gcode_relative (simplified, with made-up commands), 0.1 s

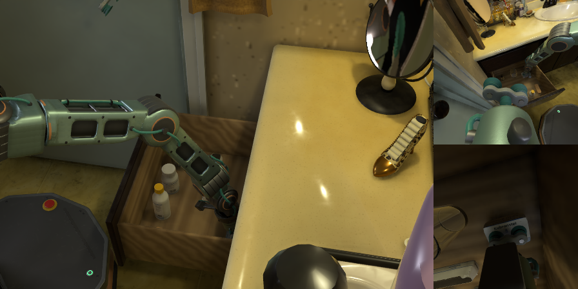R 560 -371 385, 16 -16 -97, -70 -72 1, 0. L 487 60 960, 46 -71 -52, -88 -30 -37, 40. Camera 23 -1140 1803, 36 57 -74, 83 -55 -3

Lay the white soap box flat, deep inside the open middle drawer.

T1 G91 G1 X-0.3 Y0.0 Z-1.5
